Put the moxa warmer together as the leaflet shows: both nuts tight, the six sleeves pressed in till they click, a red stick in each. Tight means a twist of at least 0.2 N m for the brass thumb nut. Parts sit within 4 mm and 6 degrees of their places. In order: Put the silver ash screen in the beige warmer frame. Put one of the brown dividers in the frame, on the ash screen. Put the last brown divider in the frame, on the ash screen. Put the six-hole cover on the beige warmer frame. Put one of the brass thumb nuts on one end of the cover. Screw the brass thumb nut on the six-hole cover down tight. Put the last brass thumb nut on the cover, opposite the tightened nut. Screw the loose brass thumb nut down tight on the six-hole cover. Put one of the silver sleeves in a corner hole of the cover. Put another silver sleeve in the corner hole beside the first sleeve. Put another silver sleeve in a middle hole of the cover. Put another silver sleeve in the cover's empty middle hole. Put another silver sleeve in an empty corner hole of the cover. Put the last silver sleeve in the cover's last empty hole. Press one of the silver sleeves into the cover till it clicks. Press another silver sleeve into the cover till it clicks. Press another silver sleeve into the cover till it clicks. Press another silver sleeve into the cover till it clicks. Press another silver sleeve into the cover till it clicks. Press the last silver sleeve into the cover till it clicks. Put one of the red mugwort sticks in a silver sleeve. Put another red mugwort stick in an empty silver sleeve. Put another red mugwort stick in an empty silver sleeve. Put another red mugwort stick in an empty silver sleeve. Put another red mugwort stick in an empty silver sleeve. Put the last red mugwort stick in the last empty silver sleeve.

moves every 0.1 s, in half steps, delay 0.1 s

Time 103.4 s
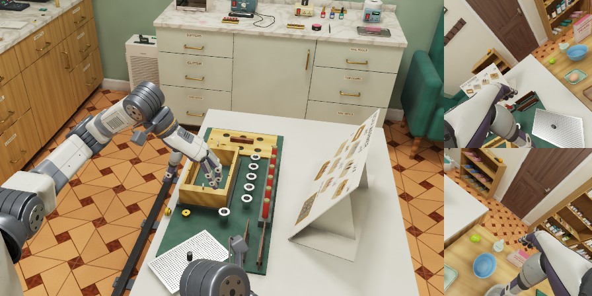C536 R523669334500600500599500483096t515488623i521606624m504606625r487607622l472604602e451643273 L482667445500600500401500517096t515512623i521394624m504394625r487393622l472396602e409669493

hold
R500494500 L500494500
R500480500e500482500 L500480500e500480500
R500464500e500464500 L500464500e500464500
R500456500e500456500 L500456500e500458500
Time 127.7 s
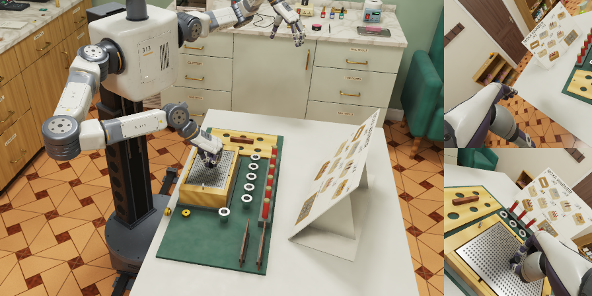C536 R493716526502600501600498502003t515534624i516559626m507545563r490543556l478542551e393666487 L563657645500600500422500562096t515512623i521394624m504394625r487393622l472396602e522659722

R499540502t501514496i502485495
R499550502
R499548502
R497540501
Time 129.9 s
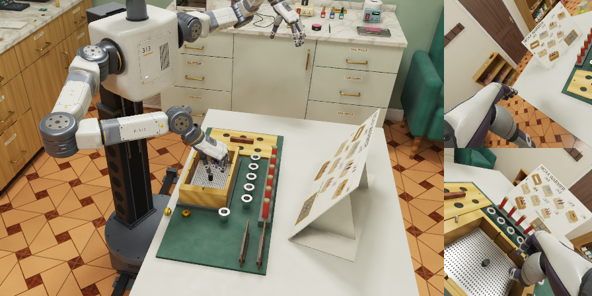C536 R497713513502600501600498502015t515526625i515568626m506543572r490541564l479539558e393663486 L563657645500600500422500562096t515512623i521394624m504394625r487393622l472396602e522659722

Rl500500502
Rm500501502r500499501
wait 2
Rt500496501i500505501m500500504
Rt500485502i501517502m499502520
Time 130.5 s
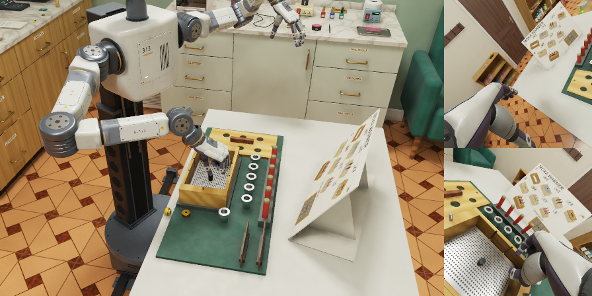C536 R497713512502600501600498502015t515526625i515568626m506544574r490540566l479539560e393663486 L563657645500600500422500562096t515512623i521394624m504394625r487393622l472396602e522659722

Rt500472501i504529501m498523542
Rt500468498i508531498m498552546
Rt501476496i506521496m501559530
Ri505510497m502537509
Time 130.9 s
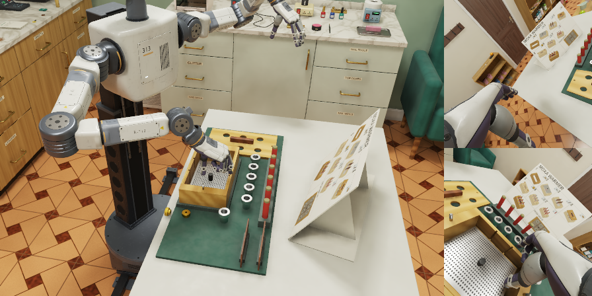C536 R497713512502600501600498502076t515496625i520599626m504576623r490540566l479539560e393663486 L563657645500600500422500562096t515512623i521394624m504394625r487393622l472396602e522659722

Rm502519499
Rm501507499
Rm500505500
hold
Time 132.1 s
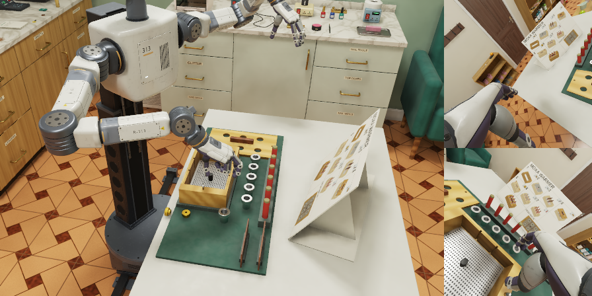C536 R502707500503600501600497498060t515511625i524587625m506585625r490540566l479539560e395661486 L563657645500600500422500562096t515512623i521394624m504394625r487393622l472396602e522659722

R521496440501506498500t500510500i500488500m500488500
R520498438498506499500t500509500i500488500m500488500
R521500440498508499500t500509500i500488500m500488500
R520502441499508497500i500491500
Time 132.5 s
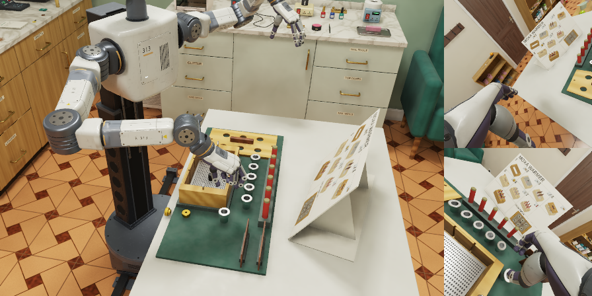C536 R506706487504600500600496493033t515523625i524572626m506571625r490540566l479539560e398660486 L563657645500600500422500562096t515512623i521394624m504394625r487393622l472396602e522659722

R520502441499508497500t500504499i500497499m500497499l500500499
R521504440499506497500t500504500i500495500m500496500l500501500
R521506440498506499500t500504499i500498500m500498500
R521508440498508499500t501508498i500495499m500496499r500501498l501501498
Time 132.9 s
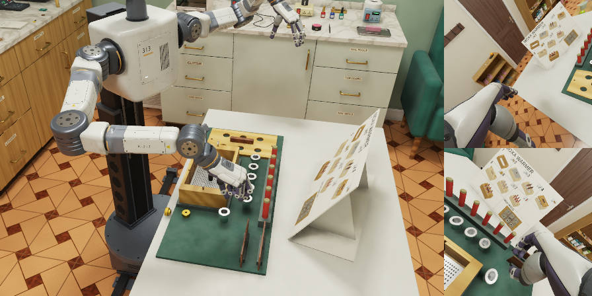C536 R511707474506600500599495488021t515529624i524565625m506565625r490540566l478539559e403662486 L563657645500600500422500562096t515512623i521394624m504394625r487393622l472396602e522659722

R520510441498508499500t500502500i500499500m500499500r499500500l501500500
R519516443499506497500t500505499i500497499m500497499r500500499l500500499
R518520445499506497500t500498500i500501500m500500501r500500501l500499501e530506506
R516524451t500497501r500500501e529506507
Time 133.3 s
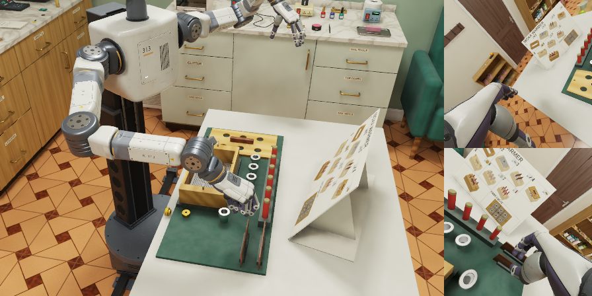C536 R515711461507600500598493483014t515534623i524563625m506563625r490540565l479539559e410663488 L563656645500600500422500562096t515512623i521394624m504394625r487393622l472396602e522659722

R514524461498504499500i500501501e527508506
R511530473
R507528483498502499500
R502522489498502499500
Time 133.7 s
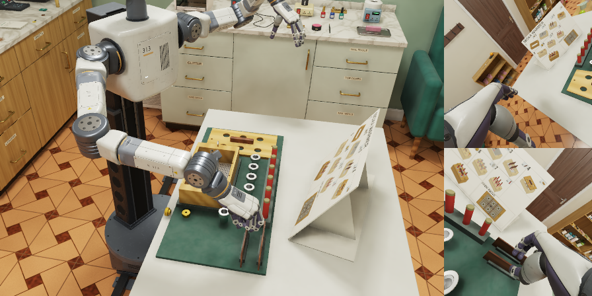C536 R518716455507600499598493482019t515529625i524564626m506564625r490540566l479539559e415666489 L563657645500600500422500562096t515512623i521394624m504394625r487393622l472396602e522659722

R501516496
R500510500
R500506500
hold
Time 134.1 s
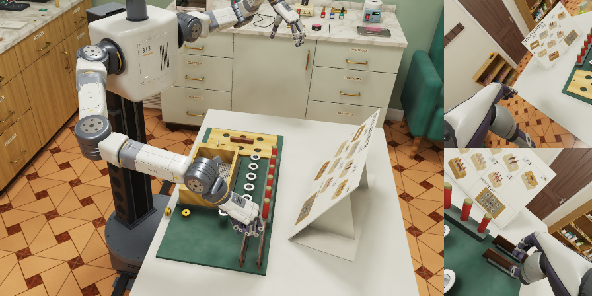C536 R518719454508600499598492481019t515529625i524564626m506564625r490540566l479539559e415667489 L563657645500600500422500562096t515512623i521394624m504394625r487393622l472396602e522659722

hold
hold
R502514501
R501526503
R499530502
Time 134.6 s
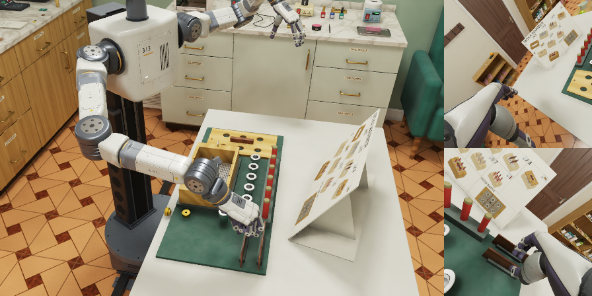C536 R518721454507600499598492481019t515529625i524564626m506564625r490540566l479539559e415668490 L563657645500600500422500562096t515512623i521394624m504394625r487393622l472396602e522659722

R500524500
R500514500
R500504500
hold
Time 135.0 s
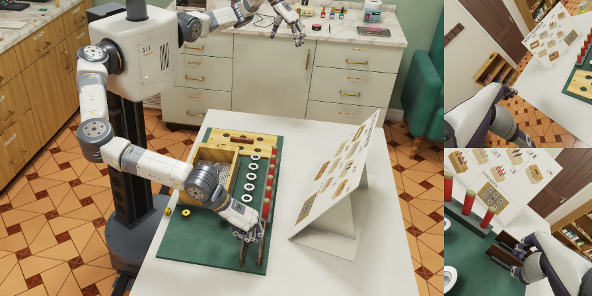C536 R518725454508600499598492481019t515529625i524564626m506564625r490540566l479539559e416670490 L563657645500600500422500562096t515512623i521394624m504394625r487393622l472396602e522659722

hold
Rt500506500i500495500m500495500
hold
Rt500506500i500494500m500495500
Rt500506500i500494500m500495500
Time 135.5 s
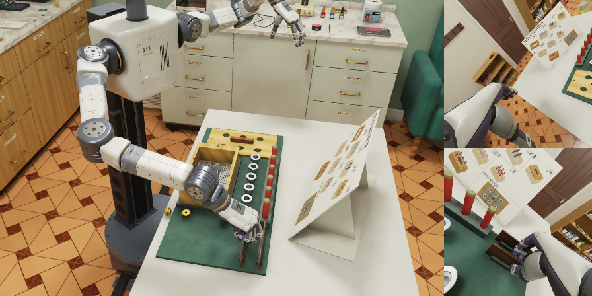C536 R518725454508600499598492481009t515535625i524559626m506559625r490540566l479539559e416670490 L563657645500600500422500562096t515512623i521394624m504394625r487393622l472396602e522659722

Rt500505500i500494500m500495500
Rt500505500i500494500m500494500
R500494500i500495500m500494500
R500470500t500506498i499497499m500499499
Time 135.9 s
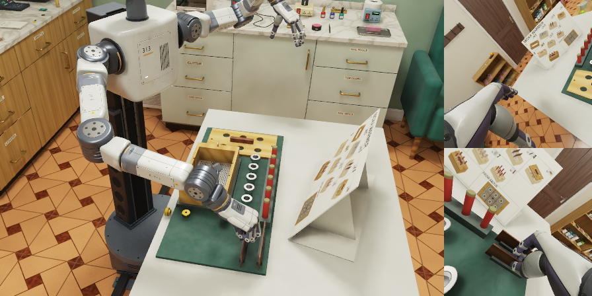C536 R518725454508600499598492481001t515538626i524554627m506554626r490540566l479539559e416670490 L563657645500600500422500562096t515512623i521394624m504394625r487393622l472396602e522659722

R499442504498498499500t501511496i499496498m500498498r500501498l500501498
R493426522498486499500t501515494i498495496m500497496r500500497l501500497e478468490
R484428545499474502500t502515495i499497498m500495497e471468490
R480444562499466502500t502513495m499494497r500500497l501501497e470478492
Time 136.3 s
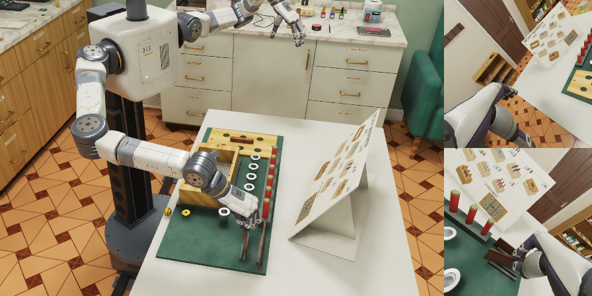C536 R516711459508600498599492491000t515540624i523554626m507555625r490540563l479539557e411664488 L563657645500600500422500562096t515512623i521394624m504394625r487393622l472396602e522659722

R479462570497464501500t502512496i499495497r500500497l501500498
R479476570498462499500t502511496i499494497l500500498
R480484569500462500500r500500497l500500498
R482488563500462500500
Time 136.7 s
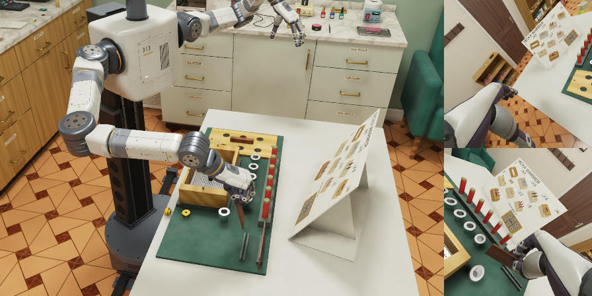C536 R512705472509600498599492515000t515540624i524554625m506555625r490540561l479539555e406663487 L563657645500600500422500563096t515512623i521394624m504394625r487393622l472396602e522659722

R480490562500462500500r500501497l500501498
R481492560500462500500
R483494558500462500500
R484494557500462500500r500501499l500501499
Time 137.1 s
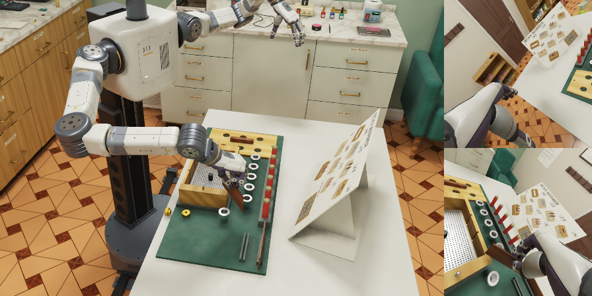C536 R508702487509600500589492545000t515540624i524554625m506555625r490541558l479540552e403664487 L563657645500600500422500562096t515512623i521394624m504394625r487393622l472396602e522659722

R484494557498464499500e498496499
R481496560498462499500
R481496557498462499500r499501499l500501499
R481498560500462500500
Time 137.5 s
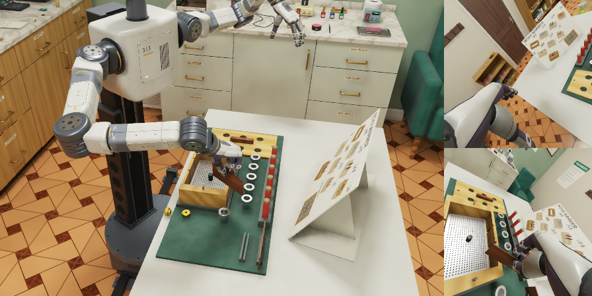C536 R504701500510599501573492568000t515540624i524554625m506555625r490542557l478541552e403664487 L563657645500600500422500562096t515512623i521394624m504394625r487393622l472396602e522659722

R483498561500464500500
R482498563500462500500
R481498564501462498500
R478498569501464498500
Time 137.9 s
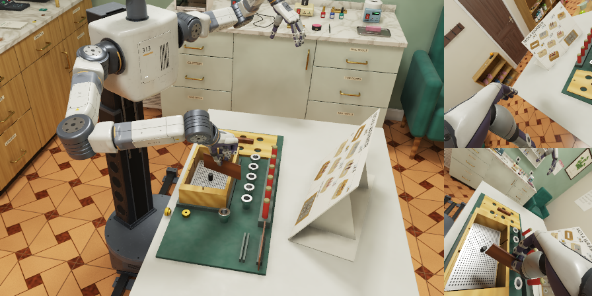C536 R500701513510599503551492586000t515540624i524554625m506555625r490542556l478542551e405666487 L563657645500600500422500562096t515512623i521394624m504394625r487393622l472396602e522659722

R477500574498464499500e513500502
R479502575498466499500
R479504570501472498500
R483510551502480501500
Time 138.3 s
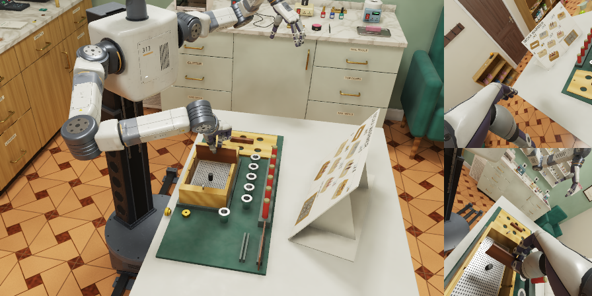C536 R495701529511599505528492596000t515540624i524554625m506555625r490542556l478542551e408667488 L563657645500600500422500562096t515512623i521394624m504394625r487393622l472396602e522659722

R490514529500488500500
R496512514
R497508508
R499504504502500501500
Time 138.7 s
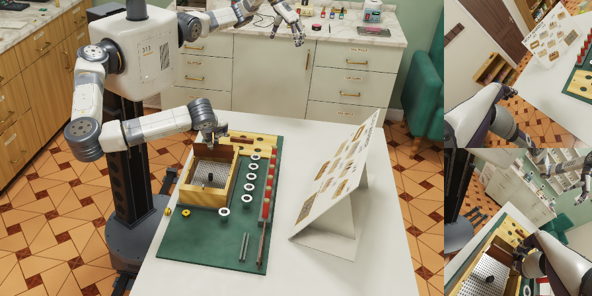C536 R494704534510599506523492597000t515540624i524554625m506555625r490542556l478542551e409668488 L563657645500600500422500562096t515512623i521394624m504394625r487393622l472396602e522659722

hold
hold
hold
R499506497
R499512497500502500500
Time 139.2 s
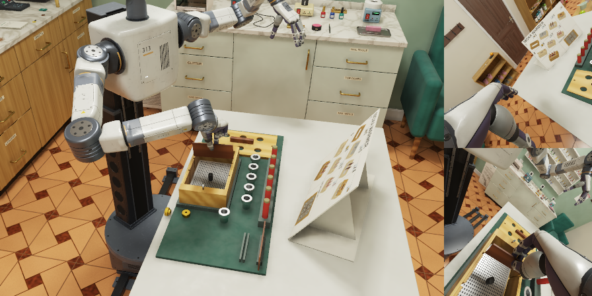C536 R494704534510599506523492597000t515540624i524554625m506555625r490542556l478542551e409668488 L563657645500600500422500562096t515512623i521394624m504394625r487393622l472396602e522659722

hold
hold
R500500500
hold
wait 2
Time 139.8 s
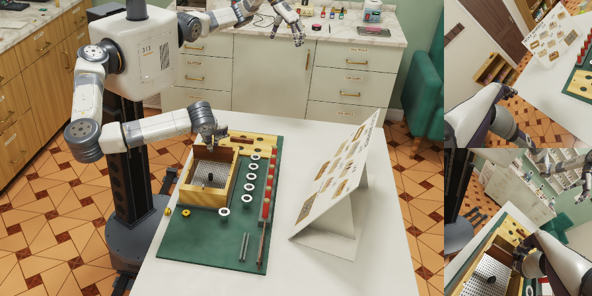C536 R493706534510599506524492597000t515540624i524554625m506555625r490542556l478542551e408669488 L563657645500600500422500562096t515512623i521394624m504394625r487393622l472396602e522659722

hold
R500500500497502501500
hold
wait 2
R499504502
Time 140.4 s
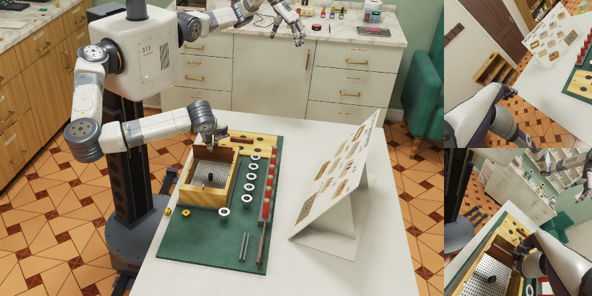C536 R493706534510599505524493597000t515540624i524554625m506555625r490542556l478542551e408669488 L563657645500600500422500562096t515512623i521394624m504394625r487393622l472396602e522659722

R499508504
R499510504500498500500
R501508503500496500500
R499506502500496500500
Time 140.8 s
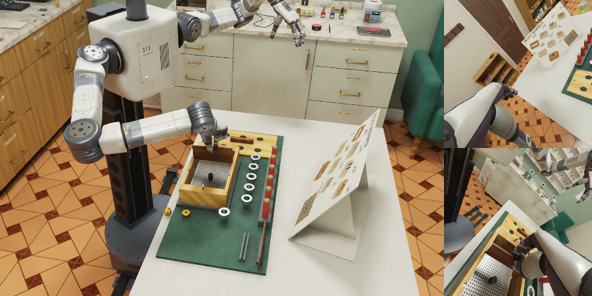C536 R493707534510599505523493597000t515540624i524554625m506555625r490542556l478542551e408670489 L563657645500600500422500562096t515512623i521394624m504394625r487393622l472396602e522659722

R496506502
R499508502501496506500
R503510502502494508500
R507512500502498511500
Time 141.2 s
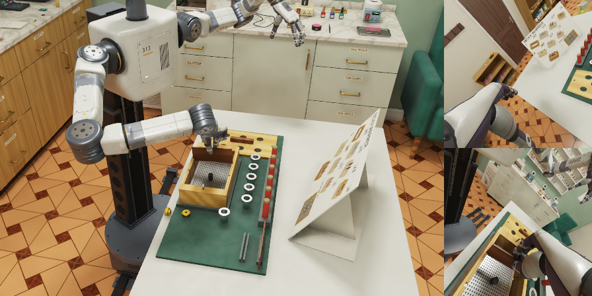C536 R493709535507600506520493598000t515540624i524554625m506555625r490542556l478542551e411670489 L563656645500600500422500562096t515512623i521394624m504394625r487393622l472396602e522659722

R508512498501500513500
hold
R503502499501500503500
R500500500
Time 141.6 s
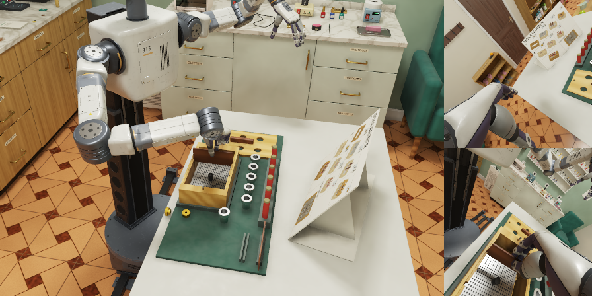C536 R494711534501600507521493598000t515540624i524554625m506555625r490542556l478542551e414671490 L563657645500600500422500562096t515512623i521394624m504394625r487393622l472396602e522659722

hold
hold
hold
R500518500
R500536500e499508502
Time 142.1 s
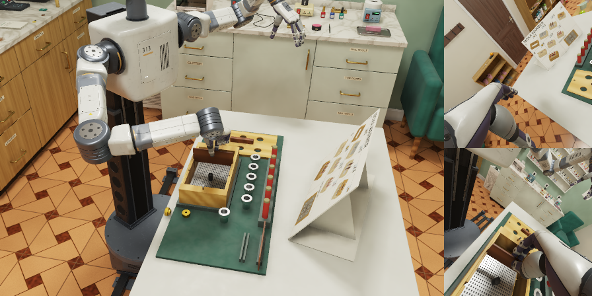C536 R494712534501600507521493598000t515540624i524554625m506555625r490542556l478542551e414671490 L563657645500600500422500562096t515512623i521394624m504394625r487393622l472396602e522659722

R500544500
R501540498
R500532500
R500522500
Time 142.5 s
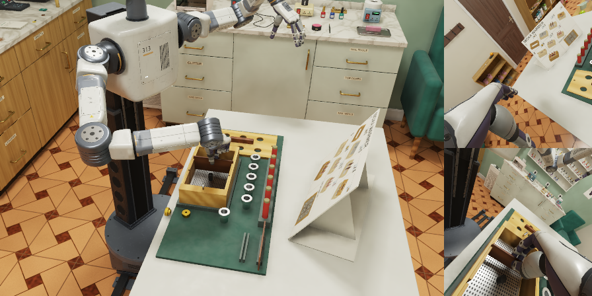C536 R494720534500600507521493598000t515540624i524554625m506555625r490542556l478542551e413674490 L563657645500600500422500562096t515512623i521394624m504394625r487393622l472396602e522659722

R500512500
R500504500
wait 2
Rt501506499i499496499m500497499
R500498500t501500500i500499500m500499500
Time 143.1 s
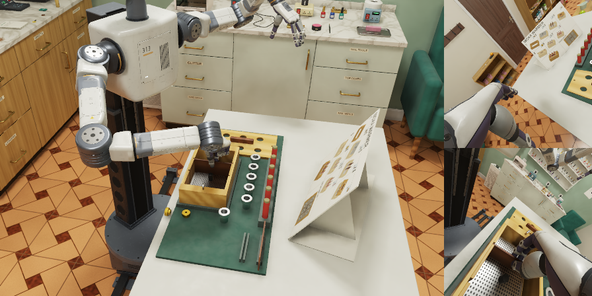C536 R494722534501600507521493598000t515540624i524554625m506555625r490542556l478542551e413675491 L563657645500600500422500562096t515512623i521394624m504394625r487393622l472396602e522659722

Rt500498500i500502500m500502500
R500494500t500496500i500504500m500504500
R501470498t500491499i501510499m500510499r500499502l500499501
R503450492500502500500i500508500m500508500r501497503l501498505
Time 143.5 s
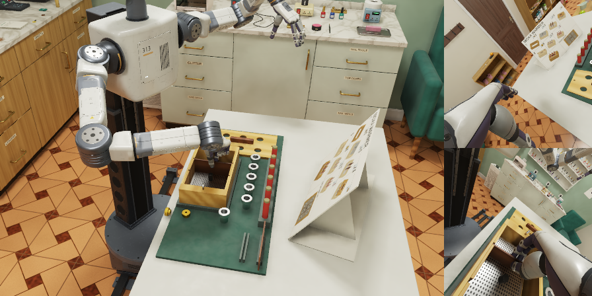C536 R494721534500600507521493598006t515537625i524557625m506558625r490542556l478542551e413674491 L563657645500600500422500562096t515512623i521394624m504394625r487393622l472396602e522659722

R512460467500512500500t500494500m500505500r500499506l500499503
R526482440500522500500r500499504l501498506
R534496421500532500500r500499503e493488496
R535500420501536498500r500500502e493488496
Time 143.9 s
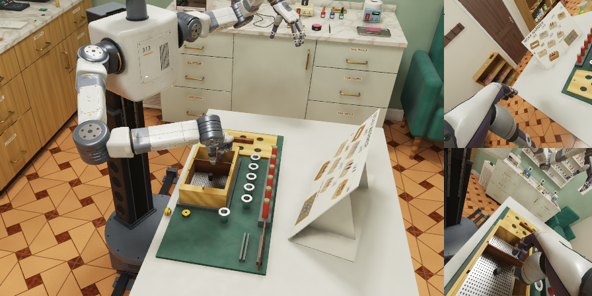C536 R498714526501600507532493595020t515529624i524564625m506564625r490540562l478540556e413671490 L563657646500600500422500562096t515512623i521394624m504394625r487393622l472396602e522659722

R532500423501538498500r500500502l500500502
R530500431500538500500r500500502
R526500436498538499500r500500502
R526500440498538499500
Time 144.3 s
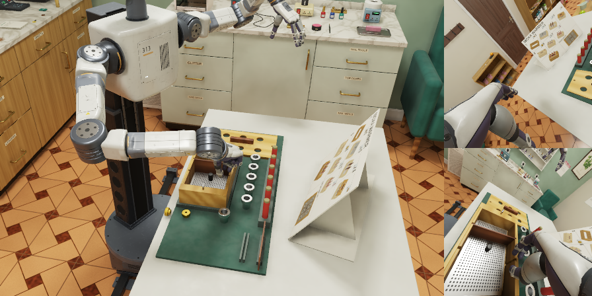C536 R505714509503600507557493582020t515529625i524564625m506564625r490539564l478539559e411670489 L563657645500600500422500562096t515512623i521394624m504394625r487393622l472396602e522659722

R526500440498540499500r500501501
R525500442498540499500r500501501
R525502442498538499500
R525502445500538500500e501490498
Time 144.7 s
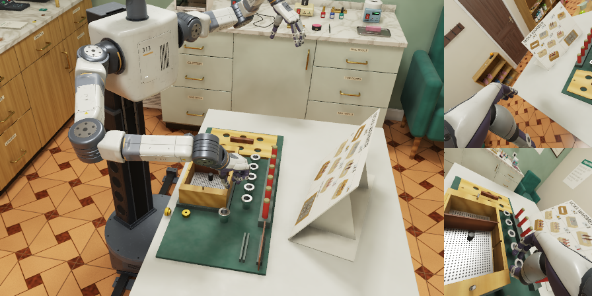C536 R510714496505600505578493562020t515529625i524564625m506564625r490540566l478539559e411669489 L563657645500600500422500562096t515512623i521394624m504394625r487393622l472396602e522659722

R525502445500538500500e504488498
R523502444498538499500
R525502442498538499500
R526502440498538499500
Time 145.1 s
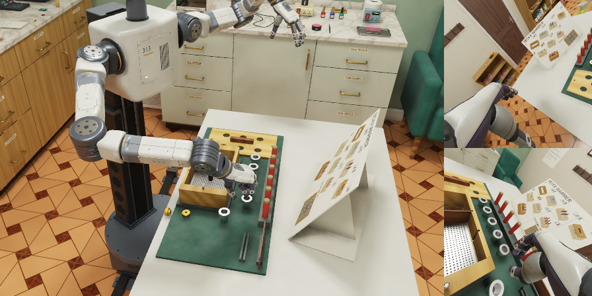C536 R516714484507600503593493537020t515529625i524564625m506564625r490540566l478539559e412667489 L563657645500600500422500562096t515512623i521394624m504394625r487393622l472396602e522659722

R527502439498538499500
R528502437498538499500
R530504434500538500500
R532506427500538500500
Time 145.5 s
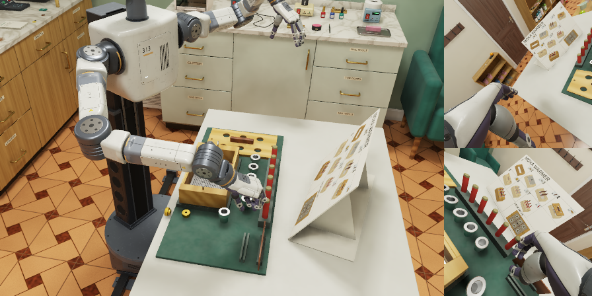C536 R522715470507600501599492509020t515529625i524564625m506564625r490540566l478539559e418667490 L563657645500600500422500562096t515512623i521394624m504394625r487393622l472396602e522659722

R532508427498534499500e547490512
R530510431498530499500
R523514448497522501500
R515518471497512501500
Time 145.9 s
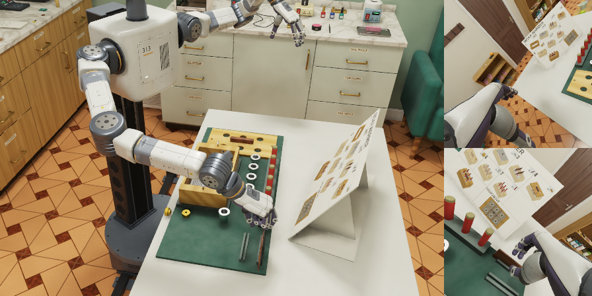C536 R528717455508600500599492485020t515529625i524564625m506564625r490540566l478539559e428665493 L563657645500600500422500562096t515512623i521394624m504394625r487393622l472396602e522659722

R507514486498506499500
R504508491
hold
hold
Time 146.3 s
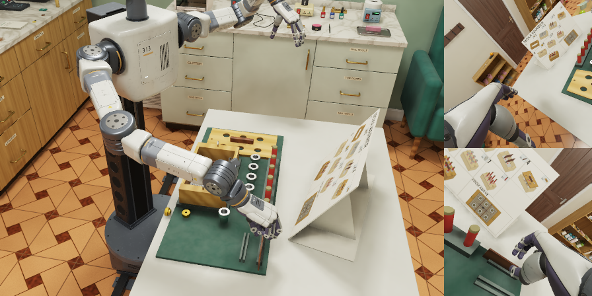C536 R530719452508600499598492481020t515529625i524564625m506564625r490540566l478539559e431666495 L563657645500600500422500562096t515512623i521394624m504394625r487393622l472396602e522659722

hold
R498514499
R498528499500502500500
R497530501
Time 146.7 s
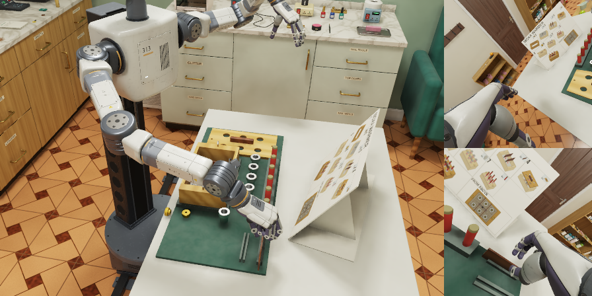C536 R530721452508600499598492481020t515529625i524564625m506564625r490540566l478539559e431668495 L563657645500600500422500562096t515512623i521394624m504394625r487393622l472396602e522659722

R500522500
R500512500
hold
hold
